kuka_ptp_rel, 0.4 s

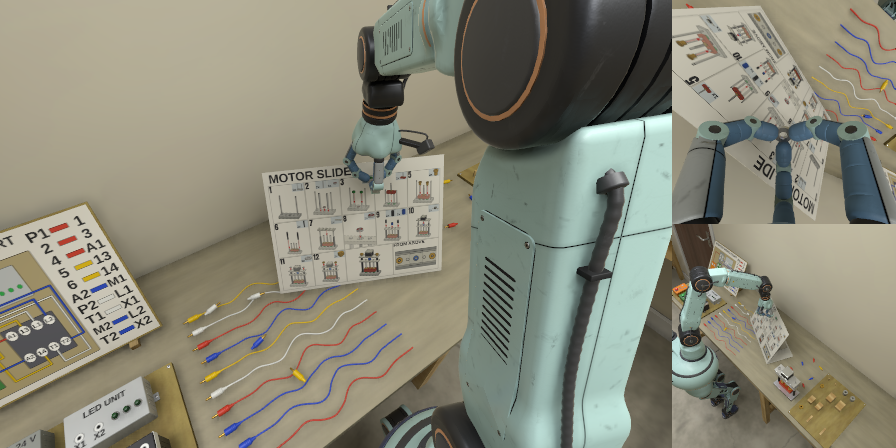R joints 23 11 99 3 64 -114, 419 -171 264, -1 0 -100, -1 100 0, 14, tips 0 -16 132, 13 7 132, -13 7 132. Torso joints 278. Base. Camera 38 167 696, 56 -37 -74, -55 -84 0

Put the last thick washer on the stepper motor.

PTP_REL {A1 0.10, A2 -0.10, A3 0.11, A4 0.05, A5 -0.03, A6 -0.12}
GRIP(0.0)
SET_index({index_x 0.0, index_y -1.0, index_z -0.5})
SET_base({forward -4.9, left -13.7, turn_left 0.00})
